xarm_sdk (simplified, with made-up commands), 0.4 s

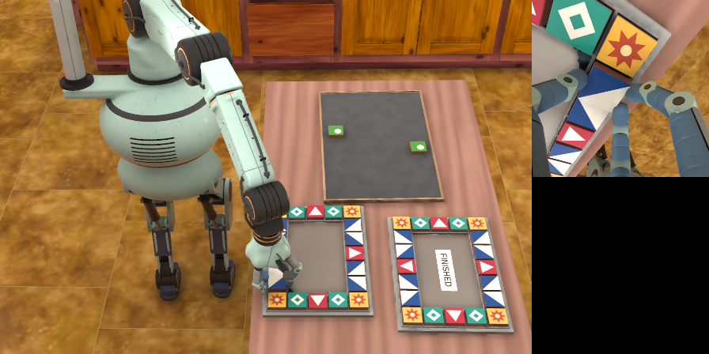R -631 -304 794, 0 2 -100, -1 100 2, 32, tips 0 -44 146, 12 7 146, -12 7 146. Base. Camera -1670 -380 2104, 72 5 -69, 3 -100 -4
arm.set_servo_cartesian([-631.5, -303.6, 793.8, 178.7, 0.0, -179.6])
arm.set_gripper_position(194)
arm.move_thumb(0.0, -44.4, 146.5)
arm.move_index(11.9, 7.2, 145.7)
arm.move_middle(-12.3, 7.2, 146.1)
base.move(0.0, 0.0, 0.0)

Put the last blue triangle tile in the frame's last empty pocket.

arm.set_servo_cartesian([-631.9, -303.2, 788.5, 178.8, 0.0, -179.6])
arm.set_gripper_position(104)
arm.move_thumb(0.0, -35.9, 144.6)
arm.move_index(9.3, 1.7, 143.3)
arm.move_middle(-9.3, 2.6, 144.7)
